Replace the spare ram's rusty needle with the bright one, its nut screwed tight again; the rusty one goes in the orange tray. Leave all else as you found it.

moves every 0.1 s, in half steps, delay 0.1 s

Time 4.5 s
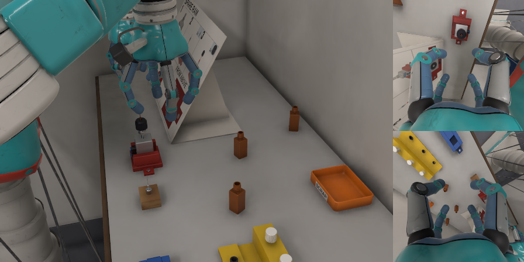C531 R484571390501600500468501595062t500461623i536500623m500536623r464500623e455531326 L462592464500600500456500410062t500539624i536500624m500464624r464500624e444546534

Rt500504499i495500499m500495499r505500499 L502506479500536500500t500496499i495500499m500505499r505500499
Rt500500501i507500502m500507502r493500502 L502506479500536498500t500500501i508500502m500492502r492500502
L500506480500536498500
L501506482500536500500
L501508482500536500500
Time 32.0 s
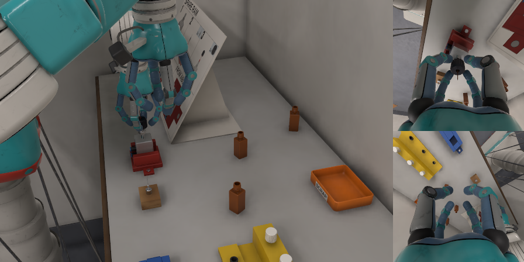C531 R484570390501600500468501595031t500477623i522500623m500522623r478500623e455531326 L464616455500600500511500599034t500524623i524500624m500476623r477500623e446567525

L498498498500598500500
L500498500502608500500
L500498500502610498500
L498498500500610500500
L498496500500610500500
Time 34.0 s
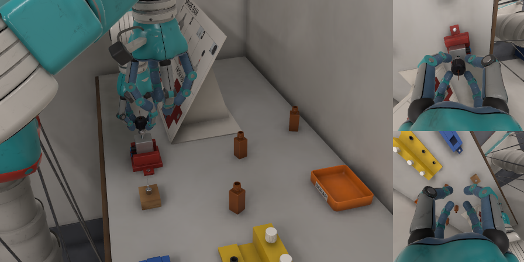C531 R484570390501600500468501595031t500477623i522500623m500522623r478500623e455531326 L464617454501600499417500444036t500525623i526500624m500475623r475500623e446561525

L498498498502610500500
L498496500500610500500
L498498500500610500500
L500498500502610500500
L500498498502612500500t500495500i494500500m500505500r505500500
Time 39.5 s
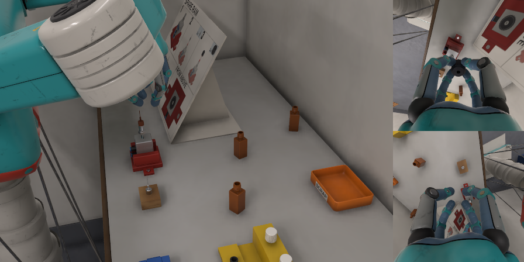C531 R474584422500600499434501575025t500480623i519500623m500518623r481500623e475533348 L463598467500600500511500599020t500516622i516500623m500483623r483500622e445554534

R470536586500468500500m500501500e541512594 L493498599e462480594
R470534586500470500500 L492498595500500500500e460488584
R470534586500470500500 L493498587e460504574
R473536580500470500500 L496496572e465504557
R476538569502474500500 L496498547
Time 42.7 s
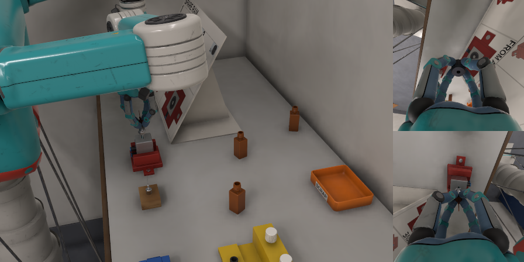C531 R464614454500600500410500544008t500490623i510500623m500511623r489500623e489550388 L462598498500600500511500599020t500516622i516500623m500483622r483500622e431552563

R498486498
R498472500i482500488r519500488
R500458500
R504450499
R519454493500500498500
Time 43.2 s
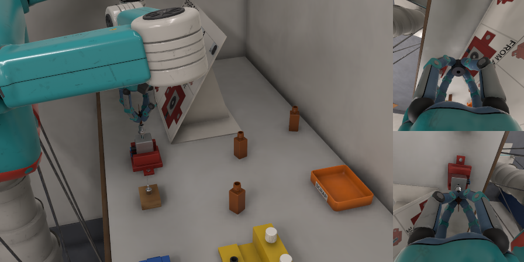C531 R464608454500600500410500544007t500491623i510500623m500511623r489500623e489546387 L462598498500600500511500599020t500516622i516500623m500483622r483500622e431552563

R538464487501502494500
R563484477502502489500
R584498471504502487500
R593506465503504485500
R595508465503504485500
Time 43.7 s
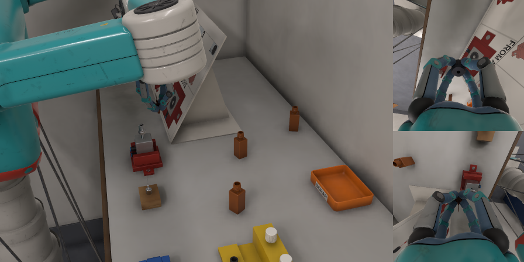C531 R477603450507600502411505545007t500491623i510500623m500511623r489500623e488544379 L462598498500600500511500599020t500516622i516500623m500483622r483500622e431552563

R596508467503502485500
R598508467503502485500
R597506465503504485500
R595506465503504485500
R594506467505504483500e494504475
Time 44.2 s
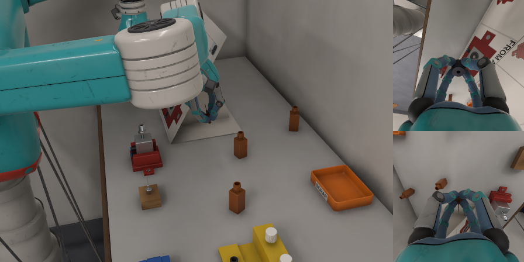C531 R504606441520598505414515548007t500491623i510500623m500511623r489500623e487546367 L462598498500600500511500599020t500516622i516500623m500483622r483500622e431552563

R595506465505504483500
R596504467503502485500
R595506465503502485500
R594508467503504483500
R594506467503504483500
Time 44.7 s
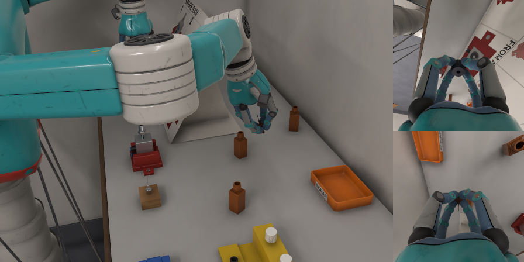C531 R534608431535594508419526552007t500491623i510500623m500511623r489500623e486550362 L462598498500600500511500599020t500516622i516500623m500483622r483500622e431552563

R594506467503502485500
R594506467505502485500
R588514468505504485500
R578524472503504485500
R561536477
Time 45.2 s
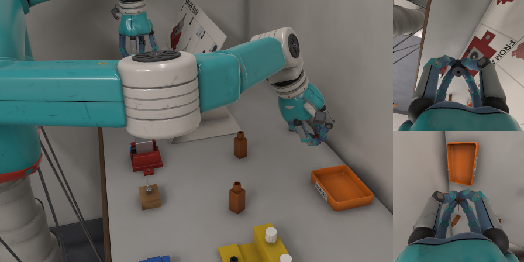C531 R557611423546588510424533555007t500491623i510500623m500511623r489500623e487555364 L462598498500600500511500599020t500516622i516500623m500483622r483500622e431552563

R544542484499500496500
R527534489
R511522494
R504510497
R502502500
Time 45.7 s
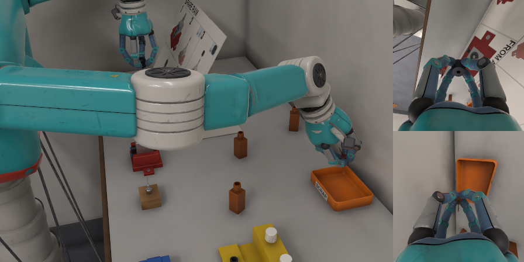C531 R568621419549587510425536556007t500491623i510500623m500511623r489500623e488562369 L462598498500600500511500599020t500516622i516500623m500483622r483500622e431552563

R500498500
hold
hold
R500504498
R504514497502500498500
R505524495
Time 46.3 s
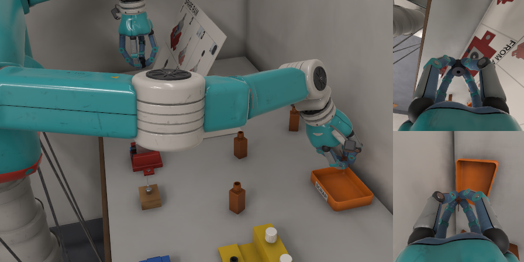C531 R569623419549586510426536556007t500491623i510500623m500511623r489500623e488564369 L462598498500600500511500599020t500516622i516500623m500483622r483500622e431552563

R507530495
R506530497
R502528498
R500522498
R500514500502500500500
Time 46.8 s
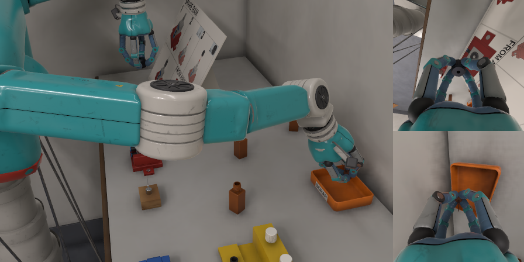C531 R571631418550586510426536557007t500491623i510500623m500511623r489500623e488568371 L462598498500600500511500599020t500516622i516500623m500483622r483500622e431552563

R498506500
hold
Rt500514492i482500489m499480487r520500487
Rm499480487
Rm499480487
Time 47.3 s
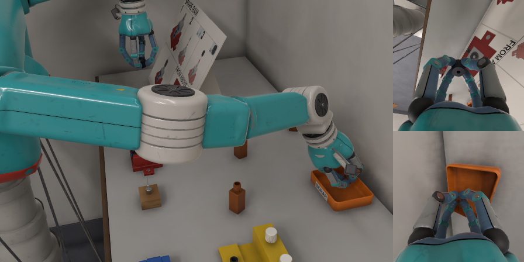C531 R571633418550586511426536557007t500491623i510500623m500511623r490500623e488569371 L462598498500600500511500599020t500516622i516500623m500483622r483500622e431552563

R500500500498500500500m499480488
R500504500m499480488
R498506500m499480488
R498508500m499480488
R498508500m499480488
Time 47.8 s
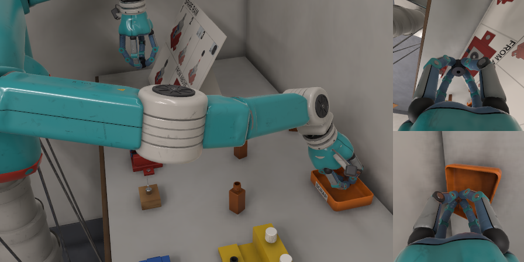C531 R571634418550586510426536557007t500491623i510500623m500511623r490500623e488570372 L462598498500600500511500599020t500516622i516500623m500483622r483500622e431552563

R498506500m499480488
R498506500m499480488
R498506500m499480488
R498496500m499480488
Rm498480488
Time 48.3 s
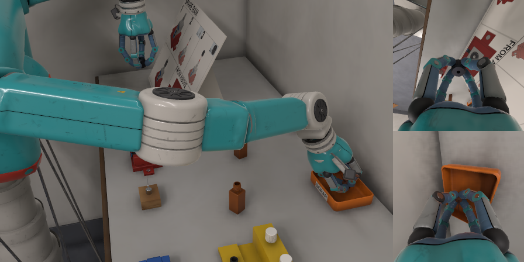C531 R571636419550586510426536557007t500491623i510500623m500511623r490500623e488571373 L461598498500600500511500599020t500516622i516500623m500483622r483500622e431552563

Rm498480488
Rm498480488
Rm498480488
Rm498480488
Rt500511494i486500492m499485491r515500491
Rt500504498i495500497m500495497r505500497
Rt500499500i501500500m500501500r499500500
Rt500498500i502500500m500502500r498500500
R500496498t500497500i503500500m500503500r497500500
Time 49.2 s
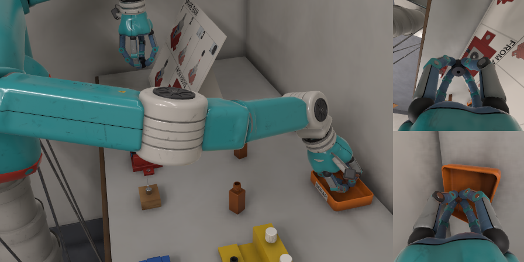C531 R571636419550586510426536557010t500489624i511500623m500512623r488500623e488571373 L462598498500600500511500599020t500516622i516500623m500483622r483500622e431552563

R500488498t500496500i504500500m500504500r496500500
R498476498t500492500i508500500m500508500r492500500
R498466500i506500500m500505500r494500500
R498458500
R500442498500502500500i502500500m500501500
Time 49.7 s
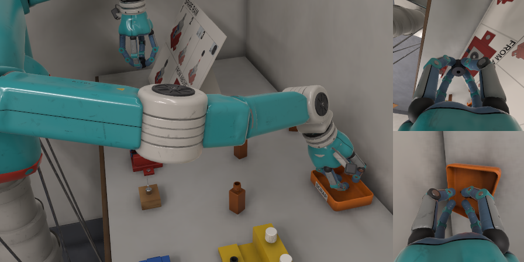C531 R571631419550586510426536557025t500481624i518500623m500519623r481500623e488568371 L462598498500600500511500599020t500516622i516500623m500483622r483500622e431552563

R496424499
R474418501499500504500
R447426499497498509500
R422454497498498513500
R404480497497496515500
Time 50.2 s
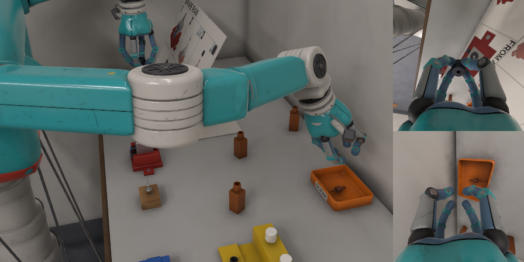C531 R566615419547588509425535556026t500480624i519500623m500519623r480500623e487559366 L462598498500600500511500599020t500516622i516500623m500483622r483500622e431552563

R398494498497496517500
R396496500497496517500
R396496500497496517500
R396494498497496517500e485478470 Le500498500
R396496498497498517500
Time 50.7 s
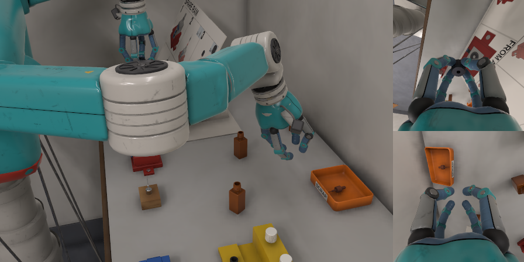C531 R539612418535593508419526552026t500480624i520500623m500519623r480500623e483553353 L462598498500600500511500599020t500516622i516500623m500483622r483500622e431552563

R396496500497498515500
R396496500495496517500
R398494500495496517500
R396494500497496517500
R396494498497496517500
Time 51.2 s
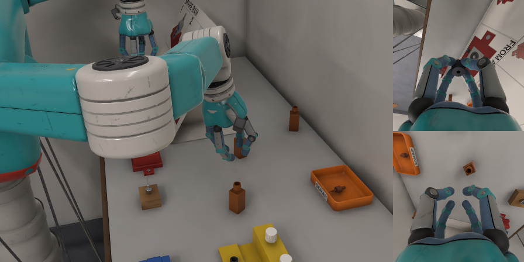C531 R508611418520598504414515548026t500480624i520500623m500519623r480500623e478549346 L462598498500600500511500599020t500516622i516500623m500483622r483500622e431552563

R396496498497496517500e492486491
R396496500497496515500
R396494500495496515500
R402498499495496515500
R418518498497498515500
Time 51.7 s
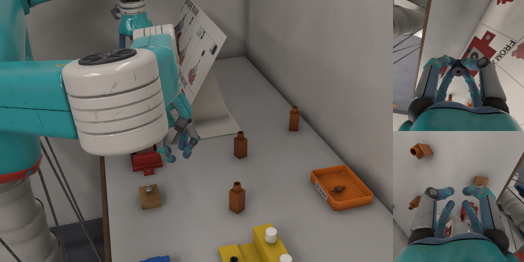C531 R480611417506600501411505544026t500480624i520500623m500519623r480500623e478547346 L462598498500600500511500599020t500516622i516500623m500483622r483500622e431552563

R439536499498498511500
R465536500
R488524500
R498512498
R498506498
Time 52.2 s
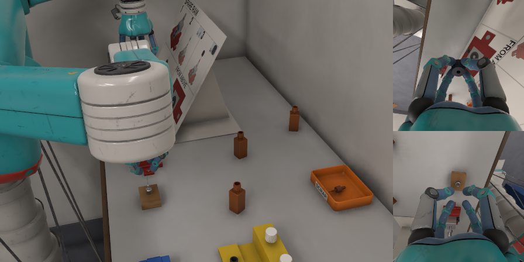C531 R469619417500600500410500543026t500480624i520500623m500519623r480500623e479551347 L462598498500600500511500599020t500516622i516500623m500483622r483500622e431553563

R498502500
hold
hold
hold
R500508500
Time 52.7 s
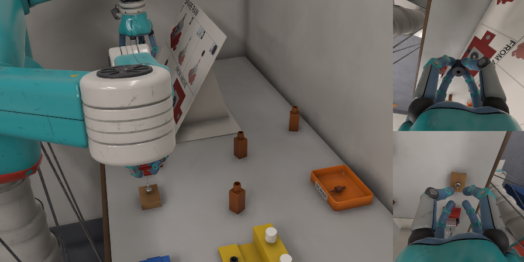C531 R469619417500600500410500543026t500480624i520500623m500519623r480500623e479552347 L462598498500600500511500599020t500516622i516500623m500483622r483500622e431553563

R502522500
R502538498
R502546498
R500542498
R498530500e503518506
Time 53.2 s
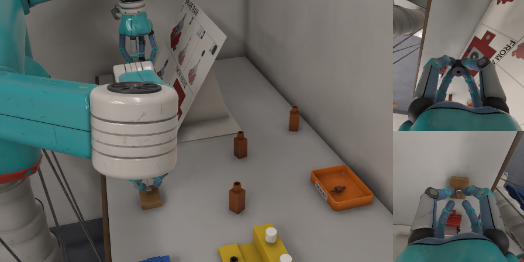C531 R470628417500600500410500543026t500480624i520500623m500519623r480500623e480557348 L462598498500600500511500599020t500516622i516500623m500483622r483500622e431553563

R498522500e503510504
R498516500t500505499i496500500m500496500r504500500e502508500
R498508498t500506499i495500500m500495500r505500500
Rt500506500m500495500r505500500
Rt500505500i495500500m500495500r505500500
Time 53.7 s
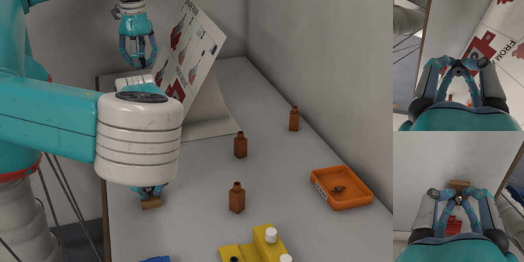C531 R470633417500600500410500544018t500485623i516500623m500516623r483500623e481560349 L462598498500600500511500599020t500516622i516500623m500483622r483500622e431552563

Rt500504500i495500500m500495500r505500500
Rt500505500i495500500m500495500r505500500
Rt500505500i495500500m500494500r505500500
Rt500500499i494500500m500499500r501500500
Rt500504498i495500497m500494497r506500497
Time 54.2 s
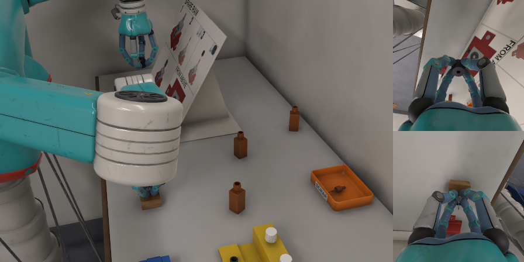C531 R470633417500600500410500544010t500489624i511500624m500512624r488500624e481560349 L462598498500600500511500599020t500516622i516500623m500483622r483500622e431552563

Rt500509494i488500492m500487492r513500492
Rt500514493i482500488m500480488r520500488
Rt500514492i481500488m500479487r521500487
R500486500
R498474500r520500488
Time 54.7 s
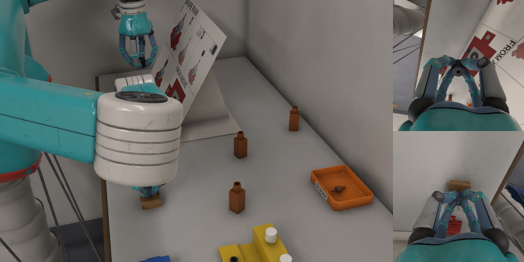C531 R470633417500600500410500544007t500490623i510500623m500511623r489500623e481560349 L462598498500600500511500599020t500516622i516500623m500483622r483500622e431552563

R498464500
R499456504
R497442517
R493434530500500502500
R491424544e515460538
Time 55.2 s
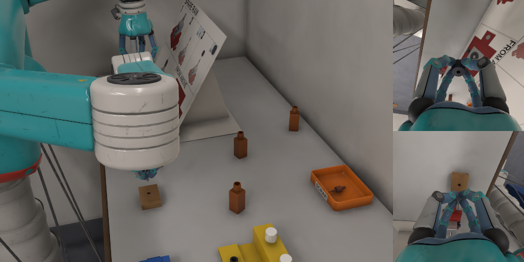C531 R469621419500600500410500543007t500490623i510500623m500511623r489500623e481555349 L462598498500600500511500599020t500516622i516500623m500483622r483500622e431552563

R492420556e518454558
R486432573
R483450588
R482474596
R482490595500500498500
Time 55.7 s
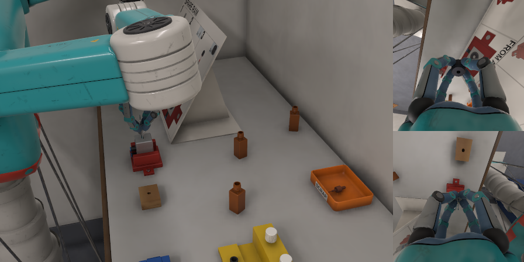C531 R466605441499600500410499543007t500490623i510500623m500511623r489500623e487545373 L462598498500600500511500599020t500516622i516500623m500483622r483500622e431552563

R485506578
R490514557
R493518530
R496518511 Lt500479486i471499481r528499482
R498512500
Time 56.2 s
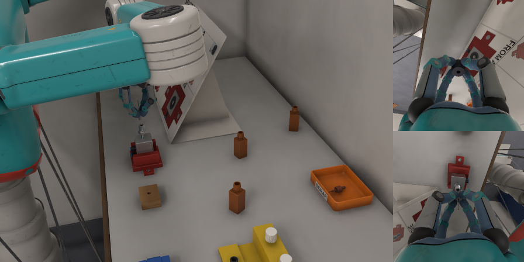C531 R464609454500600500410500543007t500490623i510500623m500511623r489500623e489548387 L462598498500600500511500599020t500516622i516500623m500483622r483500622e431552563

R498506500
hold
hold
hold
R500498498
R498502498
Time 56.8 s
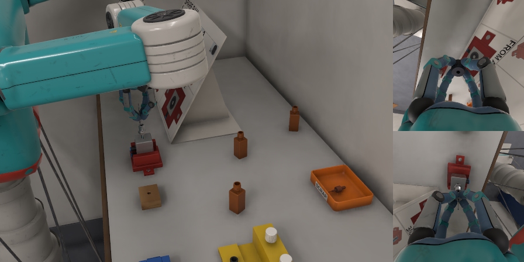C531 R464610454500600500410500543007t500490623i510500623m500511623r489500623e489549388 L462598498500600500511500599020t500516622i516500623m500483623r483500622e431552563

R498506498
R498508498502498498500
R498508498
R498506498500500500500
R498506500
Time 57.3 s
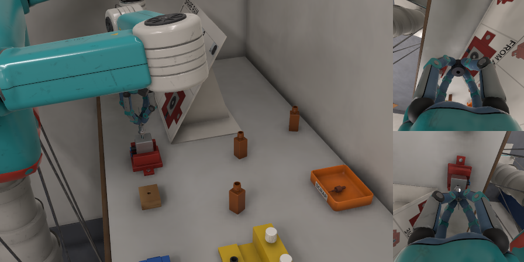C531 R464612454500600501410500543007t500490623i510500623m500511623r489500623e489550387 L462598498500600500511500599020t500516622i516500623m500483623r483500622e431552563

R498506498
R498508498
R498508498
hold
R498496498
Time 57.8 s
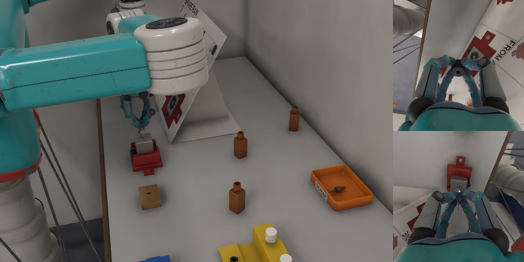C531 R464614454500600501410500543007t500490623i509500623m500511623r489500623e489552387 L462598498500600500511500599019t500516622i516500623m500483623r483500622e431552563

hold
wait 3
Ri483500489m499480488 Lt500479487i471499480r529499481
Rt500508495i489500494m499487493r512500493 Li471499480r529499481
Rt500501499i498500499m500498499r502500499 Li471499480r529499481
Rt500499500i501500500m500501500r499500500 Li471499480r529499481
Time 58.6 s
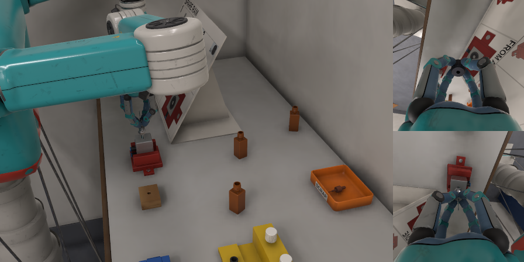C531 R464614454500600501410500543008t500490623i510500623m500511623r488500623e489551387 L462598498500600500511500599019t500516622i516500623m500483623r483500622e431552563

Rt500498500i502500500m500502500r498500500 Li471499480r529499481
R498494500t500497500i503500500m500503500r497500500 Li471499480r529499481
R498482500t500494500i506500500m500506500r494500500 Li471499480r529499481
R498462500t500493500i508500500m500507500r493500500 L499496494i471499480r529499481
R498440500r495500500 L499496484i471499480r529499481
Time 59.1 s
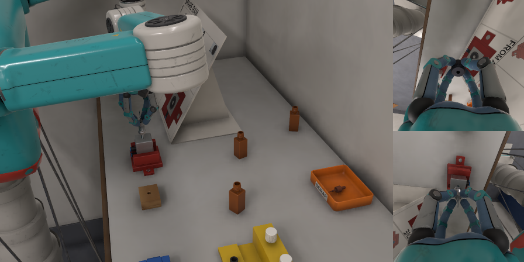C531 R464612454500600500410500543018t500485623i514500623m500516623r484500623e489551387 L462598498500600500511500599019t500516622i516500623m500483623r483500622e431552563

R503430491m500503500 L500498465t500480487i471499480r529499481
R511434470 L500498443i471499480r529499481
R520450442 L502498420i471499480r529499481
R528472418 L503498404i471499481r529499482
R534490403500500502500 L504498398i471499481r529499482
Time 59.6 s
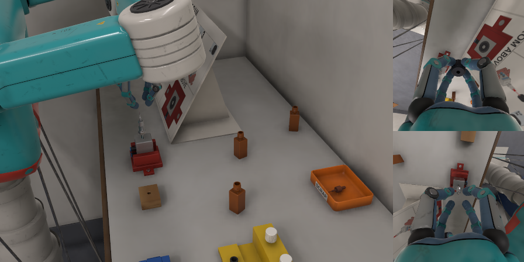C531 R468597443501600501410500543026t500481623i520500623m500520624r480500623e487542373 L463598481500600500511500599020t500516622i516500623m500483622r483500622e439551549

R535498396 L504496396i471499481r529499482
R535496398 L503498400i471499481r529499482
R535496398 L501504413i471499480r529499481
R535496400500500500500 L501510435i471499481r529499481
R534496407 L502514463i471499481r529499481
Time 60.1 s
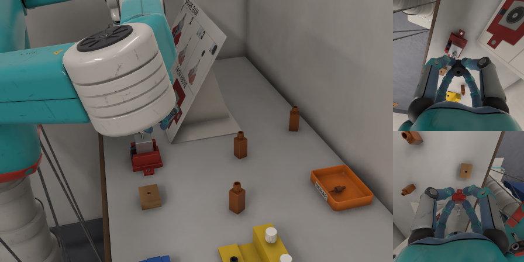C531 R478597415500600501410500543026t500481623i520500623m500520624r480500623e475542343 L464600456500600500511500599020t500516622i516500623m500483622r483500623e446551526

R527496422 L500514486i471499481r529499481
R519498446 L498510498t500480488i471499481r529499481
R511498468 L498504500i471499481r529499481
Li471499481r529499481
Li471499481r529498481
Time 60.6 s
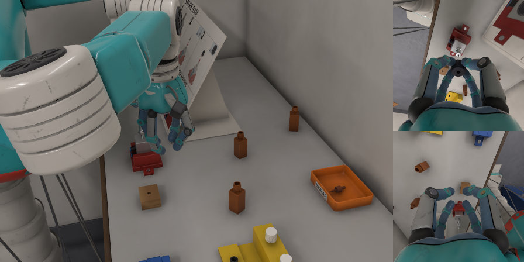C531 R482597402500600500410500543026t500481623i520500623m500520624r480500623e466542332 L464602455500600500511500599020t500516622i516500623m500483622r483500623e446552525

Li471498481r529498481
Li471498481r529498481
Li471498481r529498481
Li471498481r529498481
L498500500i471498481r529498481
L498508498i471498481r529498481
L498520498500500502500i471498481r529498481
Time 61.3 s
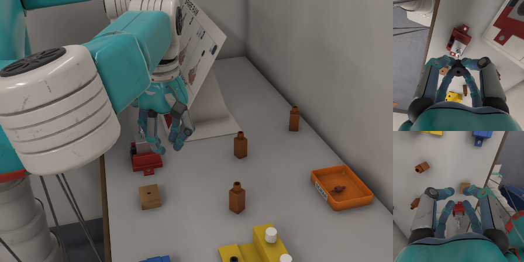C531 R482597402500600500410500543026t500481623i520500623m500520624r480500623e466542332 L464603455500600500511500599020t500516622i516500623m500483622r483500623e446552525

L498530498i471498481r529498481
L498532500i471498481r529498481
L498528500i471498481r529498481
L500518500i471498481r529498481
L500508500i471498481r529498481
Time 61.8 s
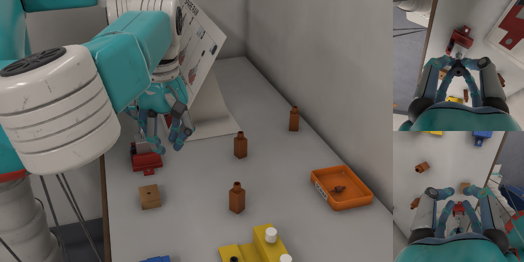C531 R482597402500600500410500543026t500481623i520500623m500520624r480500623e466542332 L464611455499600500511500599020t500516622i516500623m500483622r483500623e446557525

Li471498481r529498481
Li471498481r529498481
Li471498481r529498481
L498498500i471498481r529498481
L498502500500498498500i471498481r529498481
L498506500i471498481r529498481
L498508500i471498481r529498481
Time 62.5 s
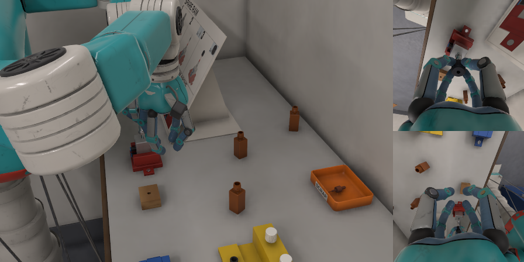C531 R482597402500600500410500543026t500481623i520500623m500520624r480500623e466542332 L464613455500600500510500599020t500516622i516500623m500483622r483500623e446558525

L500508498i471498481r529498481
L500506498i471498481r529498481
L498506500i471498481r529498481
L498508500i471498481r529498481
L500508500i471498481r529498481
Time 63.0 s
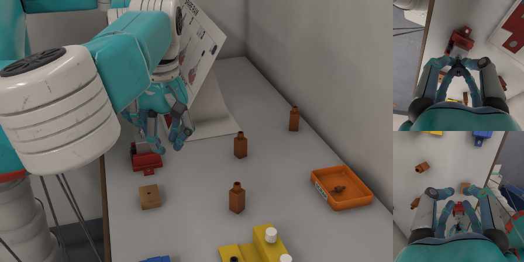C531 R482597402500600500410500543026t500481623i520500623m500520624r480500623e466542332 L464615455500600500510500599020t500516622i516500623m500483622r483500623e446559525

L500506498i471498481r529498481
L498506498i471498481r529498481
L498508500i471498481r529498481
L498506500i471498481r529498481
L498496500i471498481r529498481
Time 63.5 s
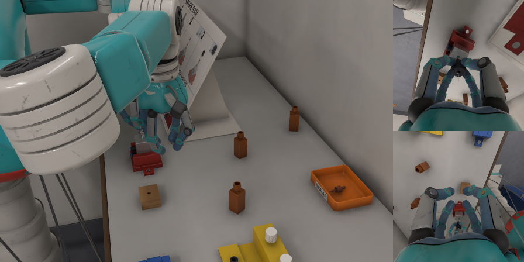C531 R482596402500600500410500543026t500481623i520500623m500520624r480500623e466542332 L464617455500600500510500599020t500516622i516500623m500483622r483500623e446560525

Li471498481r529498481
Li471498481r529498481
Li471498481r529498481
Li471498481r529498481
Li471498481r529498481
L498498500500508500500i471498481r529498481
L498498500500546500500i471498481r529498481
L498498500502586500500i471498481r529498481
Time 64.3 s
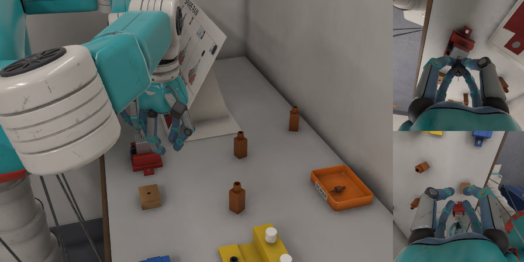C531 R482597402500600500410500543026t500481623i520500623m500520624r480500623e466542332 L464617455500600500512500599020t500516622i516500623m500483622r483500623e446560525

L498498500502606498500i471498481r529498481
L498498500502610498500i471498481r529498481
L498498500502610500500i471498481r529498481
L498498500502612500500i471498481r529498480
L498498500500610500500i471498481r529498480
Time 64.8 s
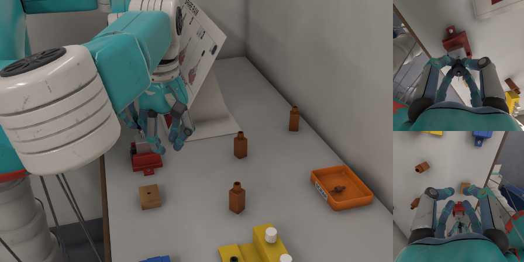C531 R482597402500600500410500543026t500481623i520500623m500520624r480500623e466542332 L464617455500600500586499550020t500516622i516500623m500483622r483500623e446559525

L498498500500610500500i471498481r529498480
L498498500502610500500i471498481r529498480
L498498500502610500500i471498481r529498480
L498498500500610500500i471498481r529498481
L498498500500612498500i471498481r529498481
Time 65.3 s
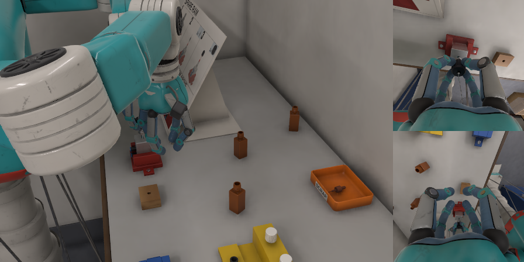C531 R482597402500600500410500543026t500481623i520500623m500520624r480500623e466542332 L464617455500600500582500443020t500516622i516500623m500483622r483500623e446559525

L498498500500612498500i471498481r529498481
L498498500502612500500i471498481r529498481
L498498500502610500500i471498481r529498481
L498498500502610500500i471498481r529498481
L498498500500610500500i471498481r529498481
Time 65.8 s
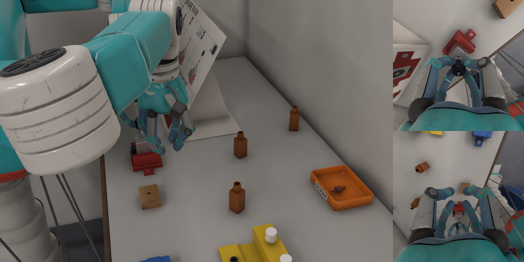C531 R482597402500600500410500543026t500481623i520500623m500520624r480500623e466542332 L464617454500600500504500400020t500516622i516500623m500483622r483500623e446558525

L498498500500610500500i471498481r529498481
L498498500500610500500i471498481r529498481
L498498500502612500500i471498481r529498481
L498498500502610500500i471498481r529498481
L498498500500612500500i471498481r529498481
